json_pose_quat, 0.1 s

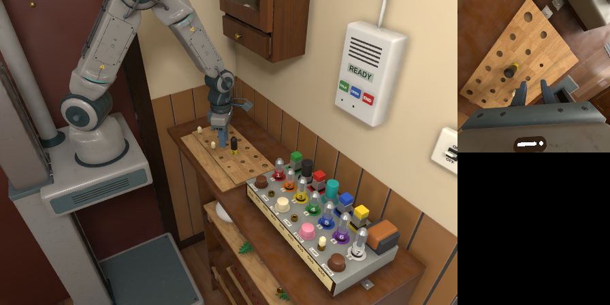R 436 -94 101, 0 -1 -100, -64 -77 0, 28. Base. Camera 39 -954 776, 34 72 -61, 88 -46 -5
{"arm": {"position": [0.436, -0.094, 0.101], "rotation": [0.003, 0.940, -0.341, 0.002], "gripper": 0.028}, "base": [0.000, 0.000, 0.000]}

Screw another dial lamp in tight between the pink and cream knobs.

{"arm": {"position": [0.434, -0.036, 0.084], "rotation": [0.000, 0.990, -0.141, 0.001]}}
